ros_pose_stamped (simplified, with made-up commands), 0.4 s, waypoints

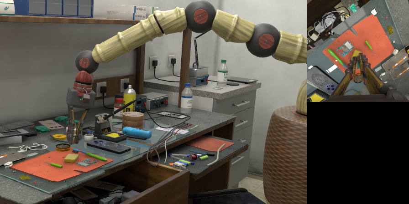R 758 461 154, 11 10 -99, 54 83 15, 9. Camera -281 1517 599, 54 -81 -20, -82 -56 5
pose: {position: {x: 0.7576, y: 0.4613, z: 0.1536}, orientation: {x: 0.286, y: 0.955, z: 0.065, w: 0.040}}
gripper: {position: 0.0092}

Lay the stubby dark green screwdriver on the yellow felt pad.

pose: {position: {x: 0.7587, y: 0.4627, z: 0.1422}, orientation: {x: 0.303, y: 0.951, z: 0.049, w: 0.018}}
gripper: {position: 0.0066}
